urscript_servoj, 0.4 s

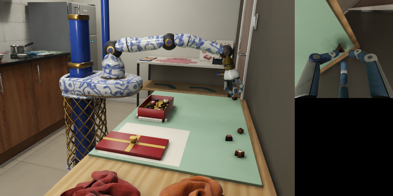R joints -8 74 2 30 3 56 -19, 790 124 59, 32 12 -94, 84 41 34, 29, tips 0 -23 147, 19 11 147, -20 11 147. Torso joints 506. Base. Camera 670 -1344 424, -27 92 -29, 96 28 2
servoj([-0.1361, 1.2985, 0.0328, 0.5270, 0.0481, 0.9766, -0.3297])
rq_move(202)
set_thumb([0.000, -0.023, 0.147])
set_index([0.019, 0.011, 0.147])
set_middle([-0.020, 0.011, 0.147])
set_torso([0.506])
set_base([0.000, 0.000, 0.0000])

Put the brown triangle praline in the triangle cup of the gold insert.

servoj([-0.1289, 1.3010, 0.0424, 0.5375, 0.0502, 0.9661, -0.3585])
rq_move(215)
set_thumb([0.000, -0.020, 0.146])
set_index([0.016, 0.010, 0.146])
set_middle([-0.017, 0.009, 0.146])
